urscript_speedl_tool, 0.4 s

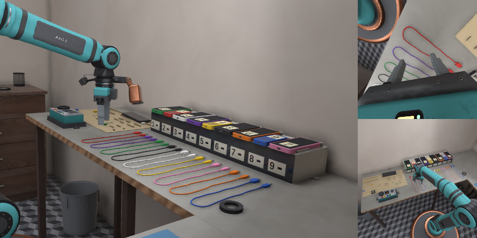R -259 278 1294, -1 100 1, 5 -1 100, 65. Camera 360, 1 20 98, 100 -5 0

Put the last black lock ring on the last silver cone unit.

speedl(in_tool([-0.167, -0.219, 0.010, -0.01, 0.01, -0.73]), a=5)
rq_move(105)
